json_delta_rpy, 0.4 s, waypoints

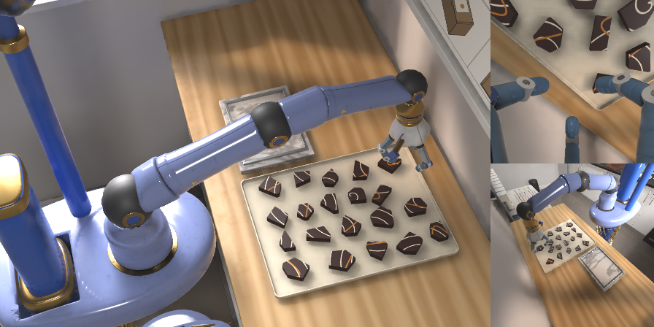R 727 38 962, 9 0 -100, -22 98 -2, 59, tips 0 -37 139, 33 19 139, -33 19 139. Base. Camera 118 -1040 2428, 12 63 -77, 96 -28 -8

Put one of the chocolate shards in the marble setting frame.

{"arm": {"position": {"x": -35.1, "y": 0.2, "z": -42.9}, "rotation": {"roll": -0.2, "pitch": 2.9, "yaw": -0.9}, "grip": 0.34, "thumb": {"thumb_x": 0.0, "thumb_y": 4.3, "thumb_z": -4.6}, "index": {"index_x": -6.3, "index_y": -3.5, "index_z": -6.9}, "middle": {"middle_x": 6.3, "middle_y": -3.6, "middle_z": -6.9}}, "base": {"forward": 0.1, "left": -0.1, "turn_left": 0.0}}
